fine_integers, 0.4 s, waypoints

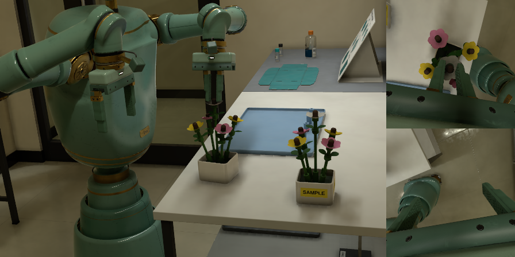R 361 -441 1083, 0 0 -100, 0 -100 0, 110. L 454 -104 1041, 3 -24 -97, -99 -11 0, 20. Base. Camera 1047 -1427 1457, -42 84 -33, 90 42 -8
36127,-44071,108328,31404,20,-12,11000,45362,-10360,104067,22122,-19753,2697,1978,0,0,0

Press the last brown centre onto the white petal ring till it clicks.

36128,-44068,108320,31403,20,-4,11000,45364,-10446,104582,22132,-19765,2692,1978,3,-12,-1
